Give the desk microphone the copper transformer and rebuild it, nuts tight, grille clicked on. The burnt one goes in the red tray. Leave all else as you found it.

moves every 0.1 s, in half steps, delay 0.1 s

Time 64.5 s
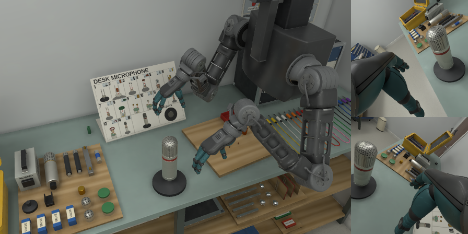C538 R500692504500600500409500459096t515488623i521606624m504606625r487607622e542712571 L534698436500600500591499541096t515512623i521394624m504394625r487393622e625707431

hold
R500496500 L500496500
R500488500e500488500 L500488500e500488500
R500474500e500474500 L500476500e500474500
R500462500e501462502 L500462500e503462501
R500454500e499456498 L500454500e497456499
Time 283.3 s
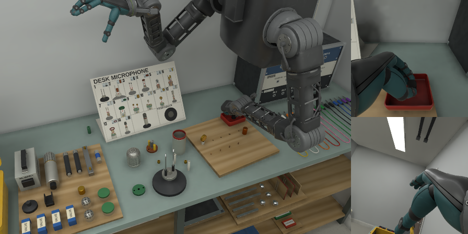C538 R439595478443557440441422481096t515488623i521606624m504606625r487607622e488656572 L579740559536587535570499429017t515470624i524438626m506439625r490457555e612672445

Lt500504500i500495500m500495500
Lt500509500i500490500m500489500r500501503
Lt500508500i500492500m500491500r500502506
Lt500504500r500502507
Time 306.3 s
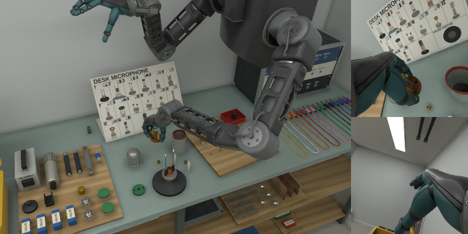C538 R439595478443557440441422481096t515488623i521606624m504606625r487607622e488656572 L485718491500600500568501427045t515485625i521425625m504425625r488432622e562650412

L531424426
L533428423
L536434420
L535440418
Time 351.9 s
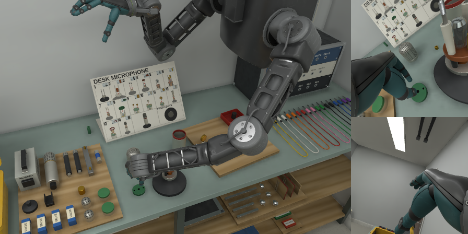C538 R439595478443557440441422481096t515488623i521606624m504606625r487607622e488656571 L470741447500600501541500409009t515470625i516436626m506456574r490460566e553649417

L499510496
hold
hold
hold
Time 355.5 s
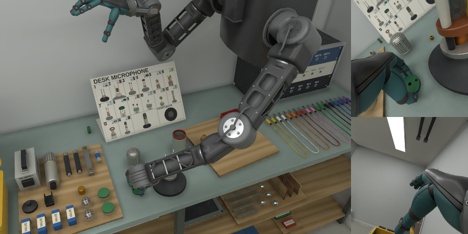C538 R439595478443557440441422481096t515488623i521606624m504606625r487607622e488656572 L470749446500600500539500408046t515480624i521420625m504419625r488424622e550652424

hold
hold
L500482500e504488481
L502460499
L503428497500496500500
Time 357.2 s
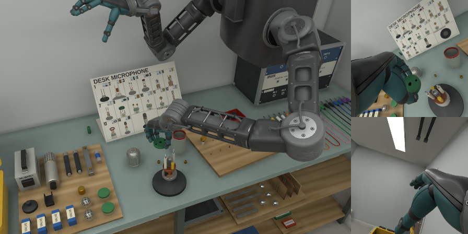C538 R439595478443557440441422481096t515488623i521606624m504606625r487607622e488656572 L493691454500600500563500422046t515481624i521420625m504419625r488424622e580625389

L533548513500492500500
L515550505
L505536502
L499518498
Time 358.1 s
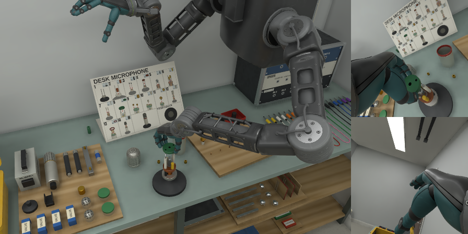C538 R439595478443557440441422481096t515488623i521606624m504606625r487607622e488656572 L499701456500600500566500425046t516481624i521420625m504419625r488424622e586628389

L500508500500502500500
L500508500
L500508500
L500508500
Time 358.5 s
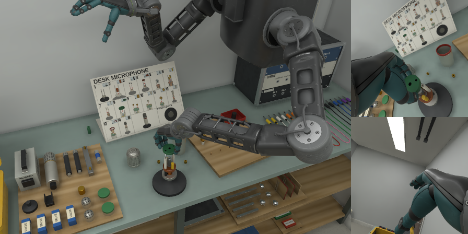C538 R439595478443557440441422481096t515488623i521606624m504606625r487607622e488656572 L499702456500600500566500425046t516481624i521420625m504419625r488424622e586628390

L500508500
L500506500
L500504500
L500504500
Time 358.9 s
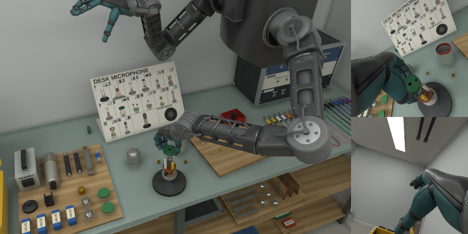C538 R439595478443557440441422481096t515488623i521606624m504606625r487607622e488656572 L499704456500600500566500425046t516481624i521420625m504419625r488424622e586629390

L500506500
L500508500
L500508500
L500510500
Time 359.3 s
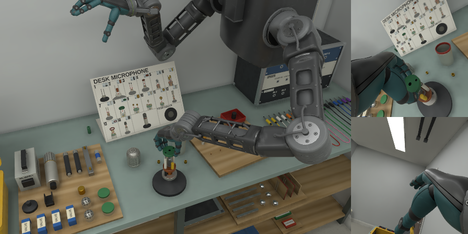C538 R439595478443557440441422481096t515488623i521606624m504606625r487607622e488656572 L500705456500600500566500425046t516481624i521420625m504419625r488424622e585629390

L500510500t500487497
L500510500
L500508500
L500510500
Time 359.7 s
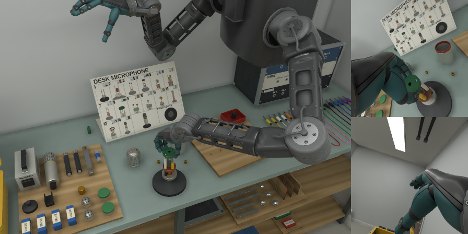C538 R439595478443557440441422481096t515488623i521606624m504606625r487607622e488656572 L499707456500600500566500425046t515480624i521420625m504419625r488424622e585630391

L500510500
L500510500
L500508500
L500506500
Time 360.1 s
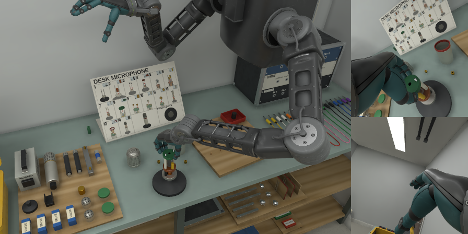C538 R439595478443557440441422481096t515488623i521606624m504606625r487607622e488656572 L500709456500600500566500425046t515480624i521420625m504419625r488424622e585631391

L500506500e493496498
Le493496498
L500500500
hold
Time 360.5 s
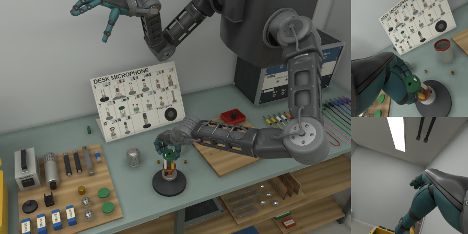C538 R439595478443557440441422481096t515488623i521606624m504606625r487607622e488656572 L499710456500600500566500425046t515481624i521420625m504419625r488424622e584630391

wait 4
Lt501488498
Lt500494500i500504500m500502500
Lt500501500i500499500m500499500
Lt500502500i500497500m500497500r500497500
Lt500504500i500496500m500495500r500495500
Lt500512500i500490500m500491500r500487500
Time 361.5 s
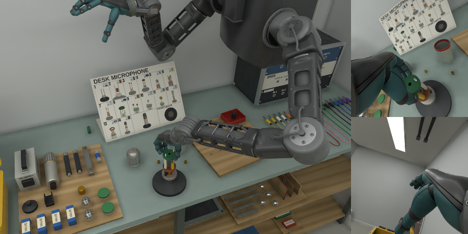C538 R439595478443557440441422481096t515488623i521606624m504606625r487607622e488656572 L500710456500600500566500425050t515483624i521418625m504417625r488423622e584630391

Li500494500m500495500
Li500497500
hold
hold
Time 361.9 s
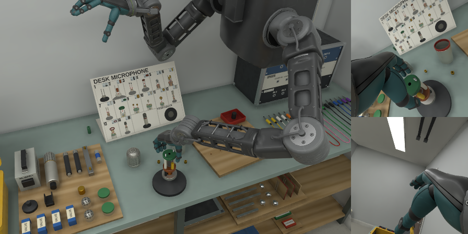C538 R439595478443557440441422481096t515488623i521606624m504606625r487607622e488656572 L500710456500600500566500425067t515493624i521411626m504411625r488412622e584630391

hold
L500490500
L500474500
L499458498
L500448500
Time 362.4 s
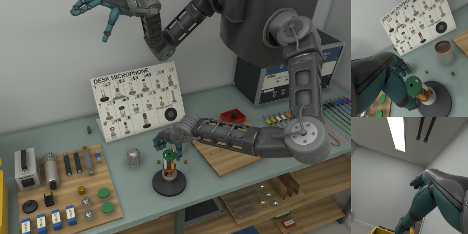C538 R439595478443557440441422481096t515488623i521606624m504606625r487607622e488656572 L499706456500600500566500425068t515494624i521411626m504411625r488411622e585630390

L500458500
L500478500
hold
hold
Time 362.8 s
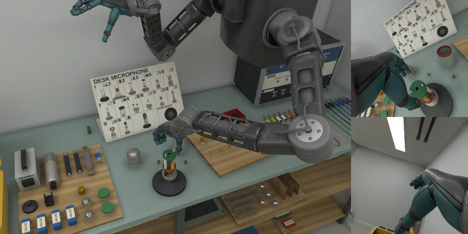C538 R439595478443557440441422481096t515488623i521606624m504606625r487607622e488656572 L499700456500600500566500425068t515494624i521411626m504411625r488411622e586627389

L500500500
Lt500501500i500499500
Lt500505501i501495501m501497501r500508499
Lt500511500i502488500m501491500r501533487
Lt500515499i503486499m502485500r502547463
Lt500513498i502489498m502486499r502537450
Lr502516460
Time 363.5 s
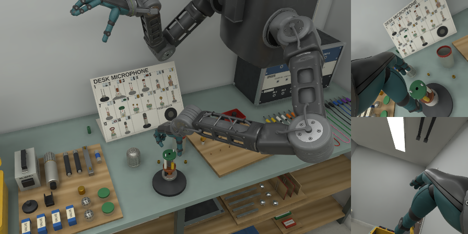C538 R439595478443557440441422481096t515488623i521606624m504606625r487607622e488656572 L499699456500600500566500425088t515505624i523399626m505403626r488444608e586627389

hold
Lr500500493
Lm500499500
hold
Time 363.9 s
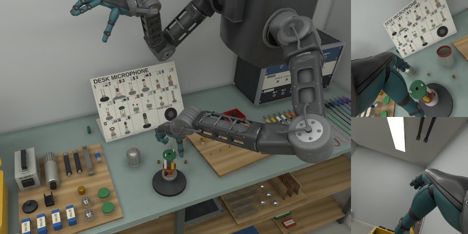C538 R439595478443557440441422481096t515488623i521606624m504606625r487607622e488656572 L499700456500600500566500425096t515512623i524394624m506394625r490460567e586627389

Lt500494501i500503501m500504500
L500492500500498500500t500482502i500512501m500512500
L499482503500496500500m500512500
L496472506500494500500t500487500i500511500m500512500
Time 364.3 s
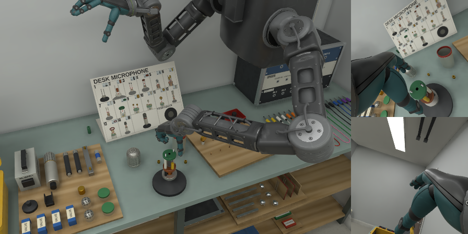C538 R439595478443557440441422481096t515488623i521606624m504606625r487607622e488656572 L499699457500600500566500425084t515501624i523403626m506402625r490460566e586627389

L494470511500490500500t500489500i500510500m500512500
L492468518500486500500t500486500i500512500m500512500
L490470523500482500500t500485500i500511500m500512500
L485482534500480500500t500488500i500511500m500512500
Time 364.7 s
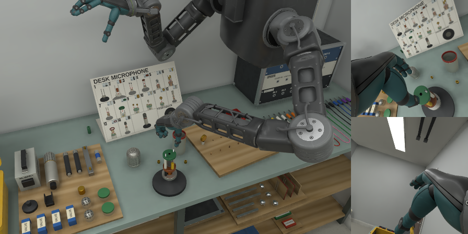C538 R439595478443557440441422481096t515488623i521606624m504606625r487607622e488656572 L498692459500600500572500431054t515485625i523416626m506416625r490460566e585626389

L482498541500480500500t500491500i500512500m500512500
L481514546500478500500t500491500i500512500m500512500
L480524544500476500500t500499500i500509500
L480534542500476500500t501496499i500503499m500502499r500499499
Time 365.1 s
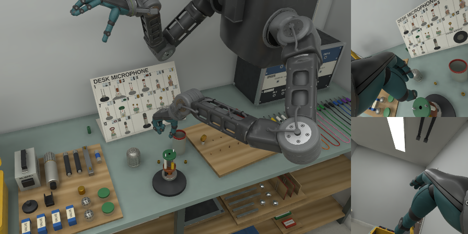C538 R439595478443557440441422481096t515488623i521606624m504606625r487607622e488656572 L495693467500600500582500442027t515473625i523431626m506431625r490460566e581631391

L482542541500476500500t500499500i500503500m500502500r500499500
L484550536500474500500t500497499i500502499
L488556530500474500500t500493498i500505499m500504499r500500498
L489558526500474500500t500499500i500502500m500502500r500501500
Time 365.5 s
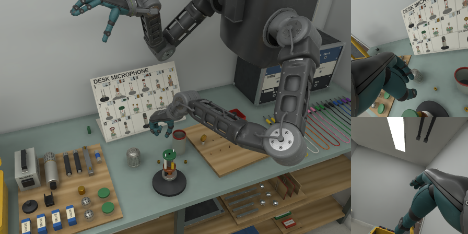C538 R439595478443557440441422481096t515488623i521606624m504606625r487607622e488656572 L491703476501600500591499459020t515470624i523436625m506435625r490459566e575644401

L490558523501474502500t500499500m500501500
L490560519499474503500t501495499i500502500m500503499r500500499
L491562516498474501500t500501500i501500500m500500501r500500501
L492564514500474500500t500496499i500502499m500502499r500499500
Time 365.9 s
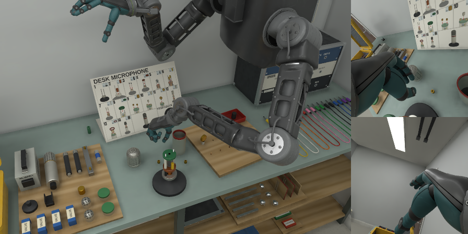C538 R439595478443557440441422481096t515488623i521606624m504606625r487607622e488656572 L489714480500600500597500474014t516467623i523437625m506437624r490460565e575651407

L494564513500474500500t500503501i500499500m500499501r500500501e503536542
L497564510500474500500t500496499i499502499m500502499r500500499e505532541
L497562508500474500500t501492498i499504499m500504499r500500497e506532543
L498562505500476500500t501489497i499506499m500505498e507530540
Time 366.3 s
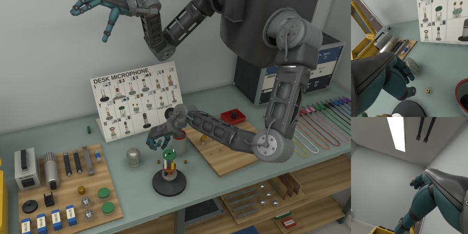C538 R439595478443557440441422481096t515488623i521606624m504606625r487607622e488656572 L488729482501600501600499495010t516464622i523439624m506439624r490460564e576660418

L499560503498480501500t499506502i501498501m500498501r500500502
L499552503499486503500
L498542501501490502500t499510503
L498530501500494500500
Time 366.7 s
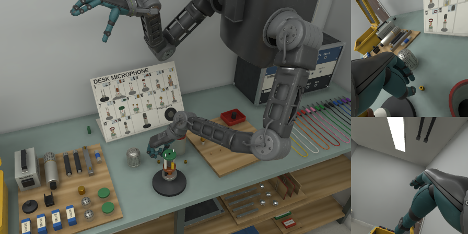C538 R439595478443557440441422481096t515488623i521606624m504606625r487607622e488656572 L488739483500600500600500505015t515468624i524438625m506437625r490460566e577664423

L499520498
L500512500
hold
hold
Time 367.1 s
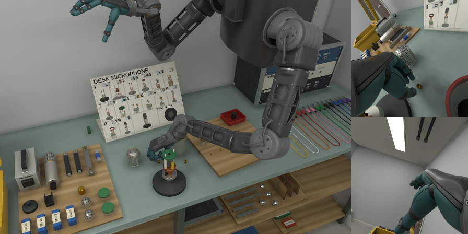C538 R439595478443557440441422481096t515488623i521606624m504606625r487607622e488656572 L488742483501600500600499507018t515470625i524437625m506437625r490460566e577666426

hold
L500504504
L497512510501500502500
L496522512
L497528510
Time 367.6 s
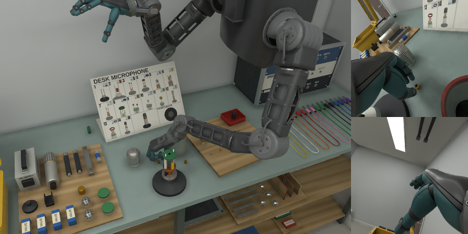C538 R439595478443557440441422481096t515488623i521606624m504606625r487607622e488656572 L488744484500600500600500507018t515470625i524437625m506437625r490460566e577666427

L498526505
L500518504
L500510500
hold
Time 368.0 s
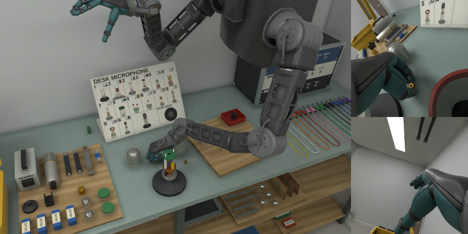C538 R439595478443557440441422481096t515488623i521606624m504606625r487607622e488656572 L487748485500600500600500507018t515470625i524437625m506437625r490460566e577668430

hold
L500500500
hold
Lt500494500i500504500m500505500
hold
Lt500494500i500504500m500505500
Lt500494500i500504500m500505500
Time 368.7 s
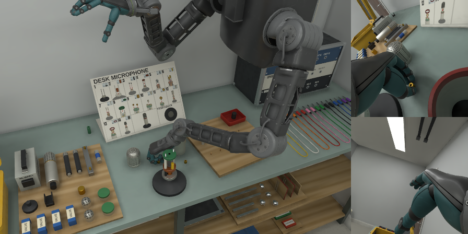C538 R439595478443557440441422481096t515488623i521606624m504606625r487607622e488656572 L487749485500600500600500507011t515466625i524440625m506440625r490460566e577668430

Lt500495500i500504500m500505500
Lt500500499i500504501m500501500
Lt500496499i499500500m500502499
Lt500491497i499502499m500503498r500500499
